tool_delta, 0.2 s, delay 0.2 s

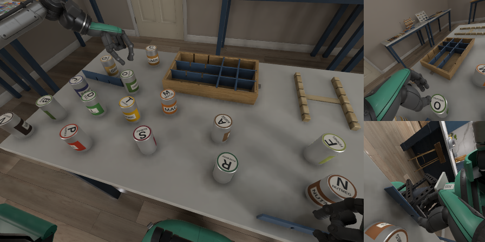R 235 349 24, -42 90 15, -28 3 -96, 17, tips 15 30 124, 24 63 125, 6 63 125, -10 40 66, -22 39 60. L -214 304 518, 24 95 -19, -70 4 -71, 17, tips 15 -31 125, 23 -62 125, 6 -63 125, -10 -40 66, -22 -39 59. Base. Head 17 43. Camera 1244, -4 79 61, 100 5 0

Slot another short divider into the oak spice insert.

R500500500500500500501t500500499i500500500m500500500r499500500l500500499 L438549482509508468500t500500500i500500500m500500500r500500499l500500500 B500500500 E499499
